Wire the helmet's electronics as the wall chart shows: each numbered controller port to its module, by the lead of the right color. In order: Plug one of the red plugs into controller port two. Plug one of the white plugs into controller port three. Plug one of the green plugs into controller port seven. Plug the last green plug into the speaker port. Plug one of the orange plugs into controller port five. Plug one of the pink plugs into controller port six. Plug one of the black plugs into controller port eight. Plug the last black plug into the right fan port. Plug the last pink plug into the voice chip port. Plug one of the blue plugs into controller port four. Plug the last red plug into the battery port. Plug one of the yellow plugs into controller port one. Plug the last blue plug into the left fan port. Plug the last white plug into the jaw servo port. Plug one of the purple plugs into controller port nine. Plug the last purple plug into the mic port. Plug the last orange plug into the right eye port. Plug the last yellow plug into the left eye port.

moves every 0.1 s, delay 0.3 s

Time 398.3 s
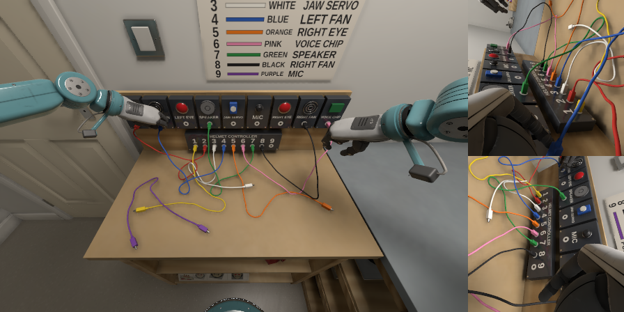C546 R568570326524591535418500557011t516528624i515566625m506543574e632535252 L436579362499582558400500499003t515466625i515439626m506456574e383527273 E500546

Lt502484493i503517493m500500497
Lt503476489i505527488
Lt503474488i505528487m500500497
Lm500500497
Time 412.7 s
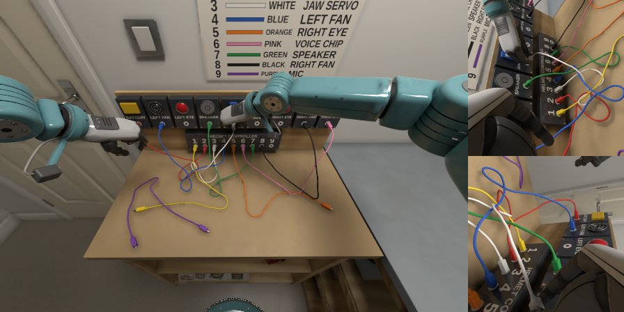C546 R499578364500580560400500500000t515537624i516558625m506536572e582529298 L433570325475591534419500442011t515472624i516434625m506457574e370522249 E500546

R503501508
hold
hold
hold
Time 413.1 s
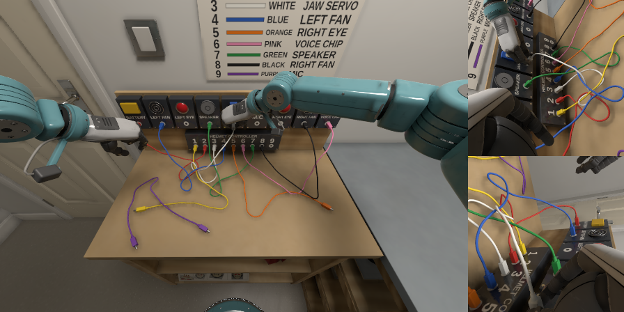C546 R499578365497580560400500495000t517538623i516558625m506536572e582530298 L433570325475591534419500442011t515472624i516434625m506457574e370522249 E500546

R501501501500508500500e497488500
R499501498500513500500
R498501498500510500500
hold
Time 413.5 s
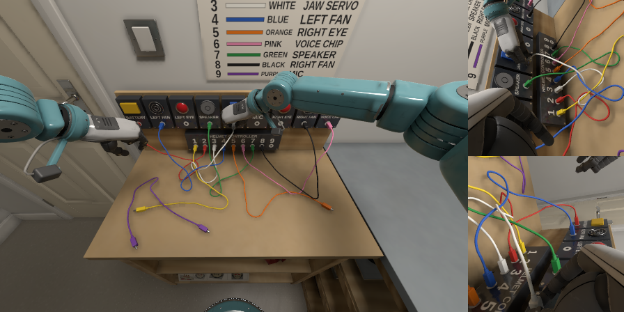C546 R499578365498580560400499497000t516538623i516558625m506536572e582528298 L433570325475591534419500442011t515472624i516434625m506457574e370522249 E500546

hold
hold
Rt503520492i504480491 L500501499500493500500
Rt501507498i501493498 L501503497501485501500
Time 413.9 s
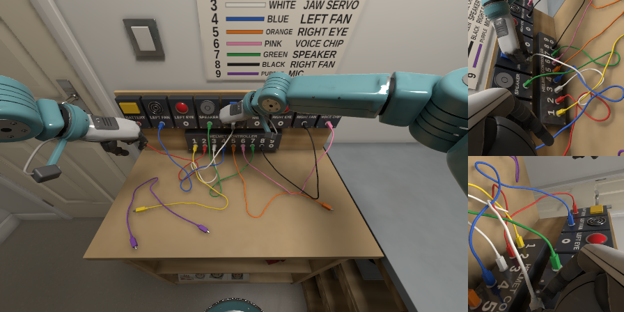C546 R499578364504580560400499508000t514538623i516558625m506536572e580525298 L433570325475591534419499442011t515472624i516434625m506457574e370522248 E500546

Rt500499500i498500500 L503505496502474502500
R500499497t500498500i496501500 L502505495502465503500
R500493493i498501500 L502506495502460503500
R503486486t501498500i499502499 L502506493502458504500e536477546
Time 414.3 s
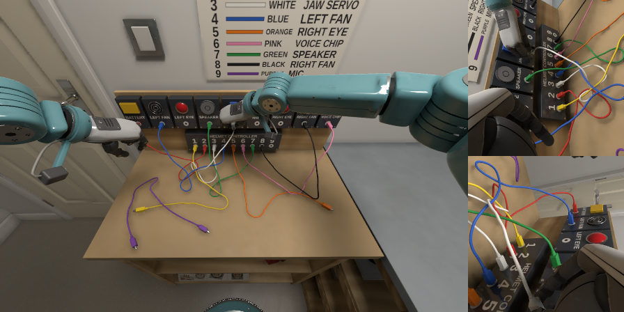C546 R499578364504580560400499508000t514537624i519559626m506536572e580525298 L433571324469590530428499430011t515472624i516434625m506457574e372520252 E500546

R517482477499504500500t500494500i499505499m500501500 L502507489502458504500e541481546
R532483470497507500500t501494501m500504501e534482483 L501508486501458505500e544487543
R544489470496510501500i500503500e541486478 L500509483499459505500e542493537
R550495473495511501500t501497500m500503500 L499510480498459504500e543489529
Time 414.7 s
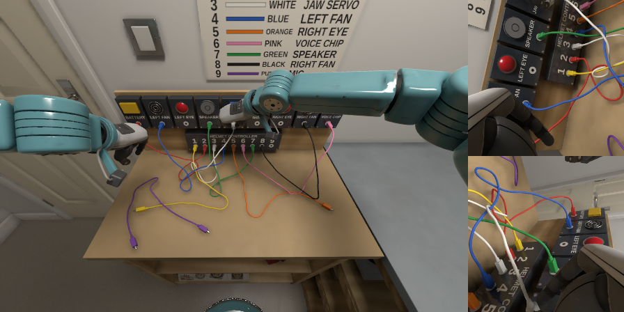C546 R502574358506580560401500510001t514533624i515562625m506536572e586522295 L433574319452587507487500401011t515472624i516434625m506457574e386512270 E500546

R553499475494512501500m500504502 L498510479498458504500e541482521
R554500475494512501500t500499500 L497509479497458504500e539481515
R555499475495512501500m500503502 L497509478497458504500e526493512
R555499476495512501500 L496510478497458503500e510512511
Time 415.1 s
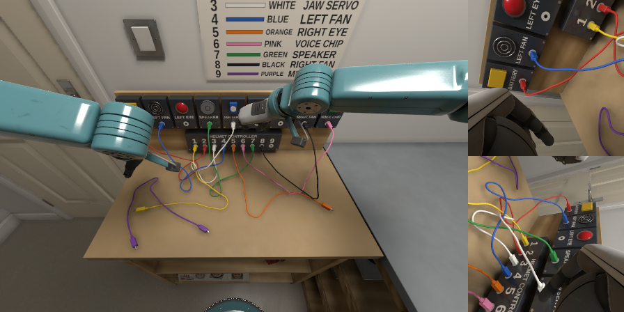C546 R520570348512583554403499523009t515529624i516566625m506540572e604518285 L433578311451585479538500408011t515472624i516434625m506457574e403507283 E500546

R554500476495513501500m500501500 L495511478496458502500
R553500476495513502500 L495510477496458502500
R551500477495511502500 L495510477496459501500
R547499480495510502500 L494513477495459500500
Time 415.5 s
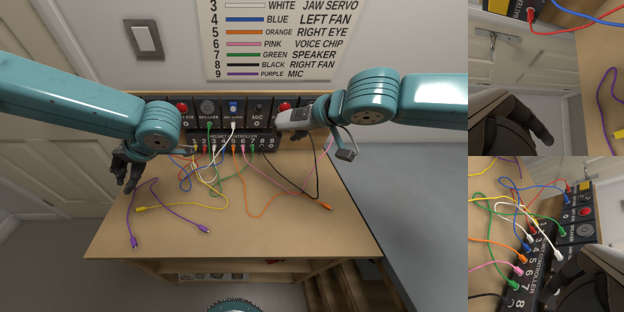C546 R543570337519587546408499540011t515528624i516566625m506543574e621520269 L432582301469581450585500447011t515472624i516434625m506457574e408509287 E500546

R534500486496508501500 L493520478495459500500
R520500491498505500500 L493527480496460500500e478520492
R510500496 L494534484496462499500e477522490
L495538487497466498500
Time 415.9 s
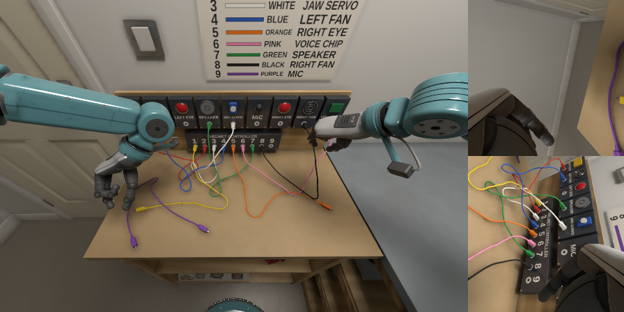C546 R565570327523590537416499555011t515528624i516565625m506543574e631526253 L431588290509577437599500514011t515472624i516434625m506457574e401517286 E500546

L496531491498475499500
L498520494499485499500
L500509498500493499500
L500503500
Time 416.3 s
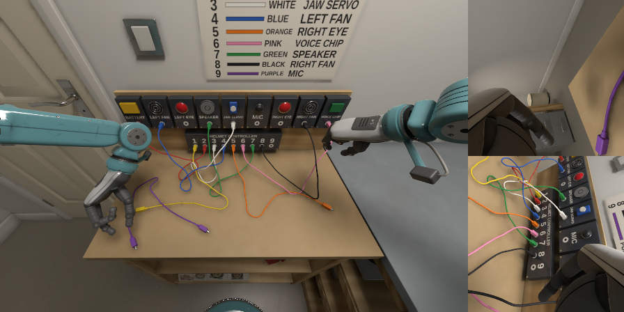C546 R568570326524590536417500556011t515528624i516565625m506543574e632527250 L430601284538574444583500556011t515472624i516434625m506457574e392526281 E500546

L500500500500500500500
hold
L500500500
hold
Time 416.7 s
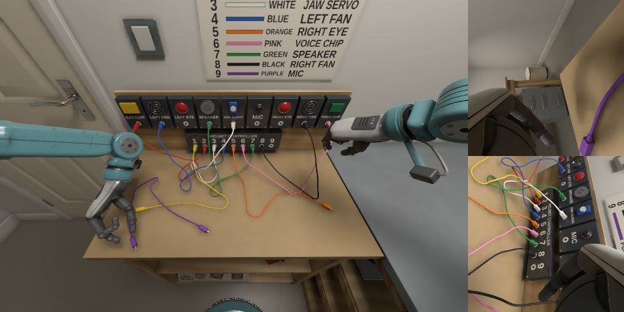C546 R568570326524590535418500557011t515528624i516565625m506543574e632527250 L430605283544573448577500564011t515472624i516434625m506457574e391528281 E500546

L500506500
L502518499500501501500
L502523499500502501500
L501520500
L500515500
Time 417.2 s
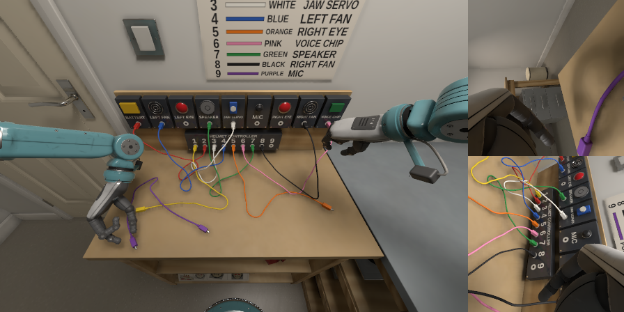C546 R568570326524590535417500557011t515528624i516565625m506543574e632527250 L431608283543573447577500564011t515472624i516434625m506457574e392530282 E500546

L500511500
L500507500
hold
hold
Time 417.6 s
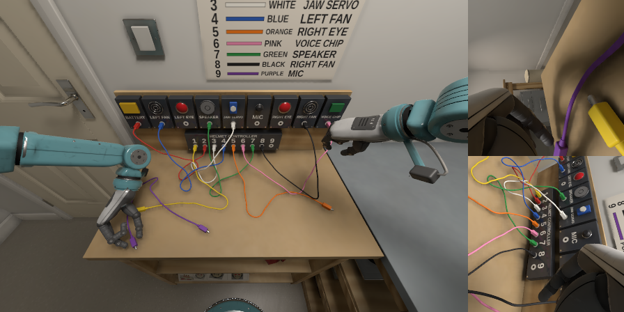C546 R568570326524590535417500557011t515528624i516565625m506543574e632526250 L431615283542573447578500563011t515472624i516434625m506457574e394534284 E500546

Lt500498500i500503499
Lt500493499i500508498m500500497
Lt501488497i501512497
Lt501488497i501511497m500500497
Lt501492498m500500497
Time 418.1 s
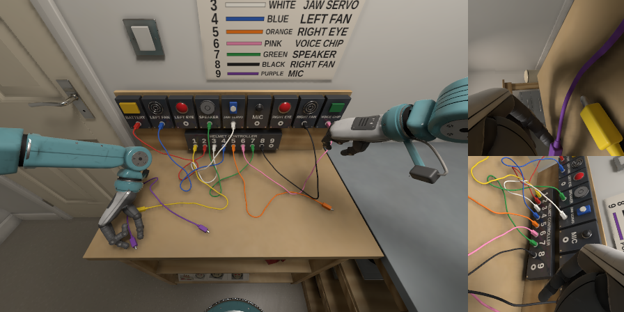C546 R568570326524590535417500557011t515528624i516565625m506543574e632526250 L431616283542574447578500563005t515468623i516439624m506457573e394534284 E500546

Li501507498m500500497
Lt500492498i501508498m500500497
Lt501491497i502509497m500500497
Lt501489497i502510497m500500497
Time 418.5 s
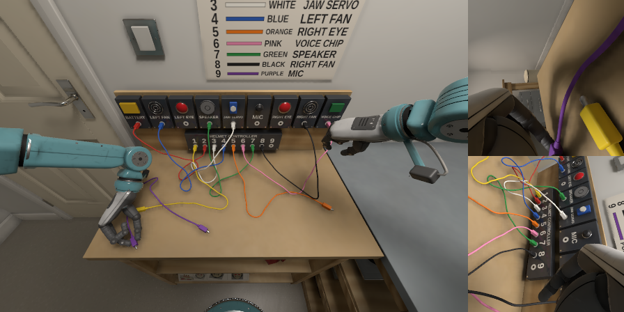C546 R568570326524590535417500557011t515528624i516565625m506543574e632526250 L431616283542574447578500563001t516465623i516442624m506456569e394534284 E500546

Lt501488496i502511496m500500497
Lm500500497
Lt501487496i501513496
Li502513495m500499498
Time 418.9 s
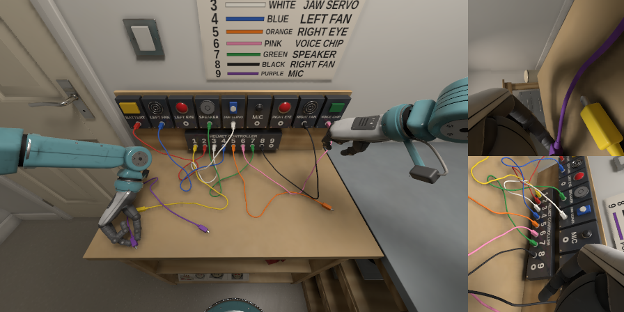C546 R568570326524590535418500557011t515528624i516565625m506543574e632527250 L431616283542574447578500563000t516464623i517442624m506456565e394534284 E500546

L500500500t501486496i502514495
Lt502485495i503515494m500499499
Lt502484494i503516494
Lt502483494
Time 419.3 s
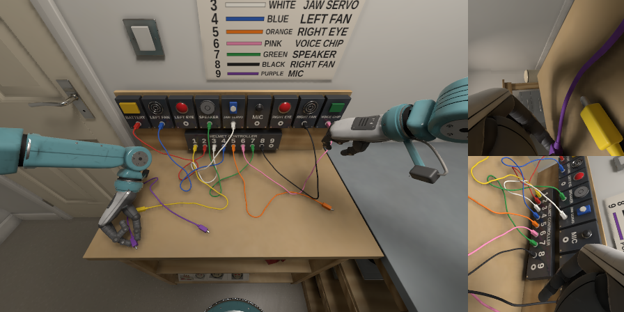C546 R568570326524590535418500557011t515528624i516565625m506543574e632527250 L431616283542574447578500563000t515464623i516443624m506456563e394534284 E500546

Li502517493
Lt502482494i502518493
Lt502482493i503518492
Lm499503503
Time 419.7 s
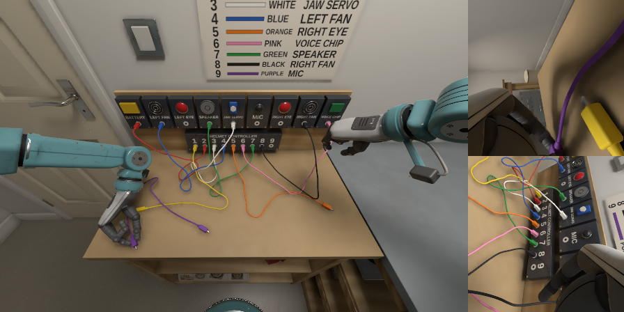C546 R568570326524590535417500557011t515528624i516565625m506543574e632527250 L431616283542574447578500563000t515464623i516443624m506455563e394534284 E500546

hold
Lm499503503
Lm500503503
Lm500503503
Lm500503503
Lm500503503
hold
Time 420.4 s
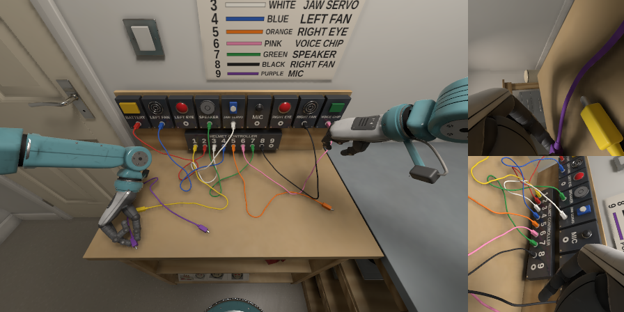C546 R568570326524590535417500557011t515528624i516565625m506543574e632527250 L431616283542574447578500563000t515464624i516443624m506462569e394534284 E500546

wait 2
L500490501500501499500
L502477502499503499500
L510461505499512499500e511477506
L519451508499523499500
L528449511499533500500
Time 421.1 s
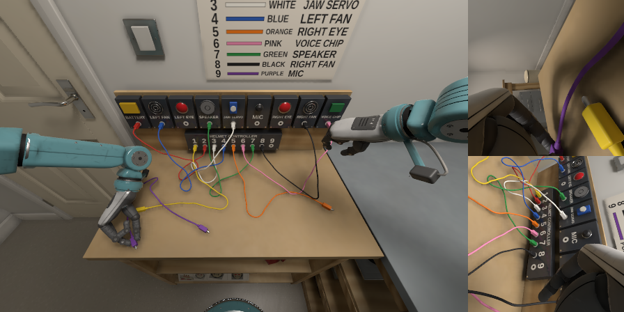C546 R568570326524590535417500557011t515528624i516565625m506543574e632526250 L431613283542573446579500562000t515464624i516443624m506464570e394532283 E500546

L534454512499540500500e549470521
L537457513499543500500e560463518
L538458512500543500500e566454508
L538459510500543500500e565449496
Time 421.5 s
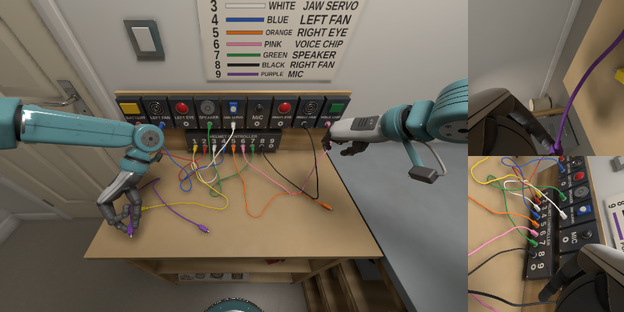C546 R568570326524590535418500557011t515528624i516565625m506543574e632527251 L439593287520572434596500528000t515464624i516443624m506464570e408519290 E500546

L537462509500543500500e555461491
L539470509500543500500e546476491
L542480509500543500500e546478487
L545488509500543500500e539490492
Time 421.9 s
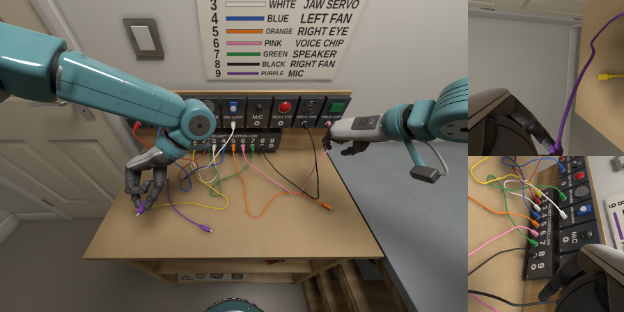C546 R568570326524590536418500557011t515528624i516565625m506543574e632526251 L455573293470572438590500457000t515464624i516443624m506464570e434500291 E500546

L546494508500543500500e525511504
L545498508500543500500e517520509
L544499508500543499500e514518507
L544498507500543499500e510514505
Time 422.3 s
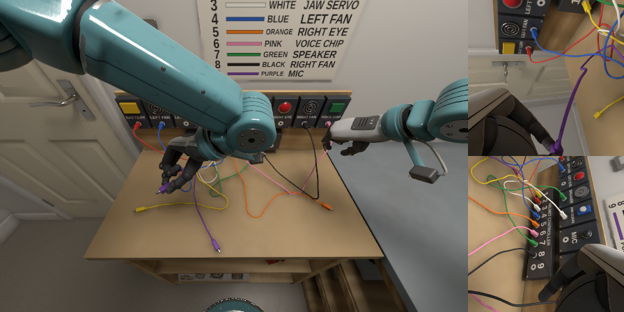C546 R568570326524590536418500557011t515528624i516565625m506543574e632527251 L473567298438572468546500411000t515464624i516443624m506464570e450497289 E500546

L544498508500543499500e506511504
L543503513500543499500e500515507
L543509518499543499500e491530515
L542516525499541499500e483543519
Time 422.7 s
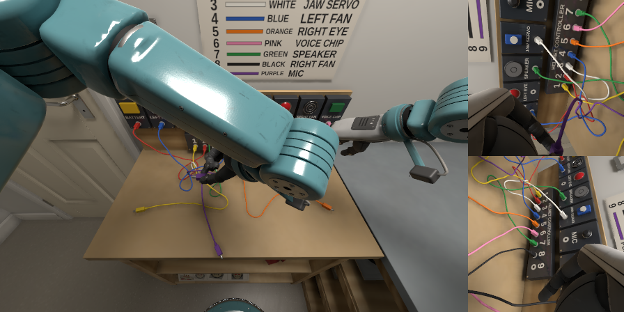C546 R568570326524590535418500557011t515528624i516565625m506543574e632526250 L492566303431572511484500401000t515464623i516443624m506464570e456503291 E500546

L540523531500539499500e479549518
L539527534501538499500e478544513
L538529536500537499500e478533508
L537529538500535499500e481524505
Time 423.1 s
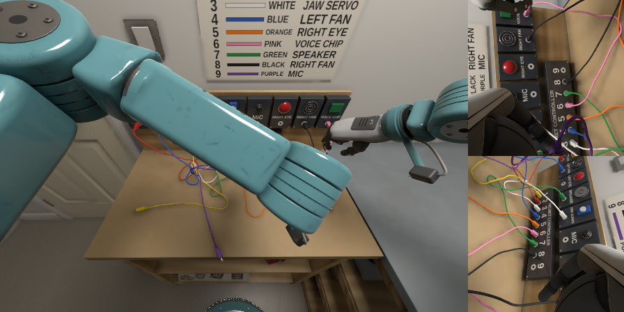C546 R568570326524590535418500557011t515528624i516565625m506543574e632527250 L511572314450572548430499428000t515464623i516443624m506464570e451518297 E500546

L534532539500532499500e487522503
L529536541500526499500e496524502
L523538543501518499500e505525501
L517539542501510499500e511529499
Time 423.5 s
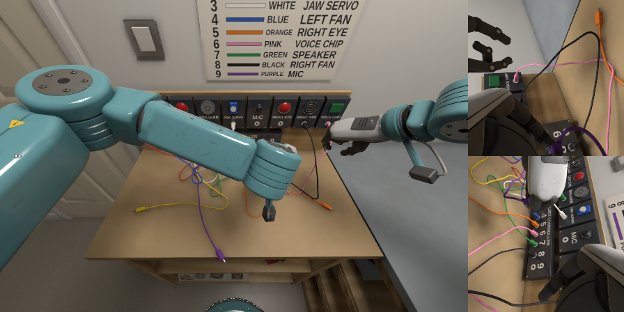C546 R568570326524590535418500557011t515528624i516565625m506543574e632526250 L527582328476571566406499467000t515464623i516443624m506464570e445529299 E500546

L511536540501505499500e511536497
L504528530e506534496
L499520519e500526496
L497510510e499515498
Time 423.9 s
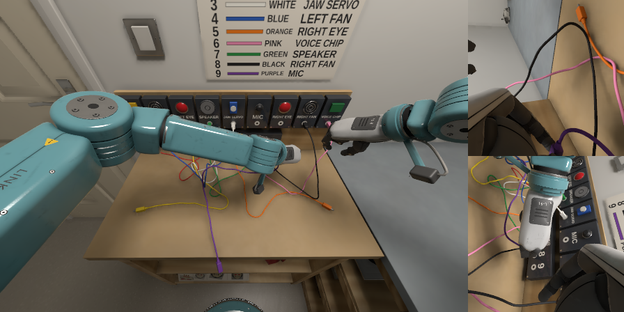C546 R568570326524590535418500557011t515528624i516565625m506543574e632526250 L538597345492570571401499489000t515464623i516443624m506464570e450541299 E500546

L497504504
hold
hold
hold
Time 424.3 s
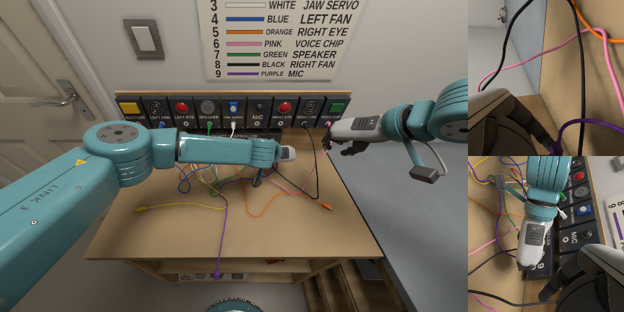C546 R568570326524590535417500557011t515528624i516565625m506543574e632527250 L538603352493570571400500490000t515464623i516443624m506464570e451548298 E500546

L500501500
hold
hold
hold
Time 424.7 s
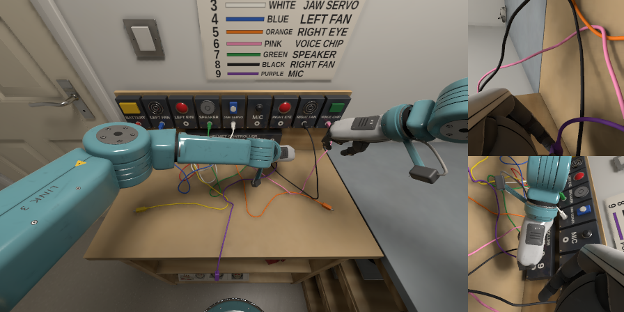C546 R568570326524590535417500557011t515528624i516565625m506543574e632526250 L538603352493570571401500490000t515464623i516443624m506464570e450548298 E500546

hold
hold
hold
hold
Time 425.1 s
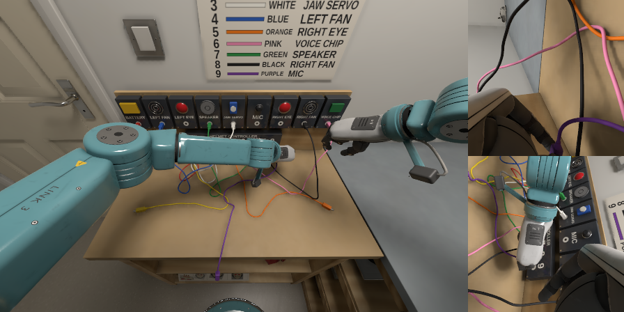C546 R568570326524590535417500557011t515528624i516565625m506543574e632527250 L538603352493570571401500490000t515464623i516443624m506464570e450548298 E500546

hold
hold
hold
hold
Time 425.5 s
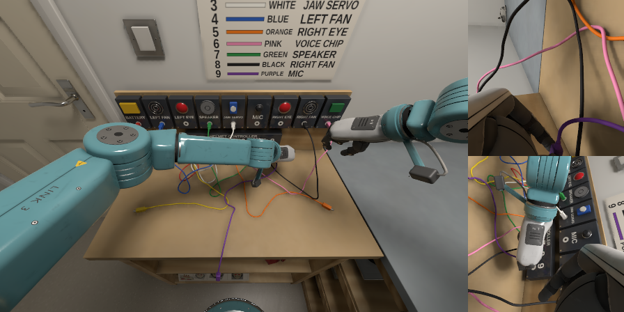C546 R568570326524590535418500557011t515528624i516565625m506543574e632527250 L538603352493570571401500490000t515464623i516443624m506464570e450548298 E500546

hold
hold
L499499500
L498491496
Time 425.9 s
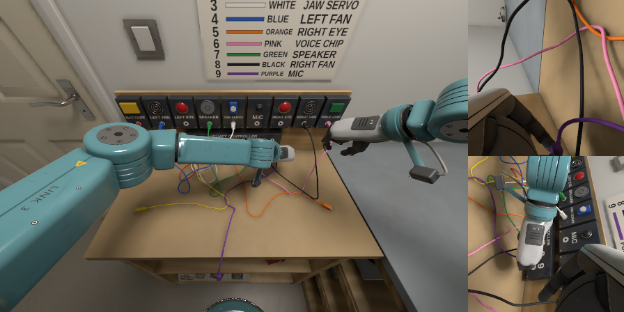C546 R568570326524590535417500557011t515528624i516565625m506543574e632527250 L538603352493570571401500490000t515464623i516443624m506464570e450548298 E500546

L496480492
L492465488501500500500
L489453485502500500500
L488446486504500500500e482464503
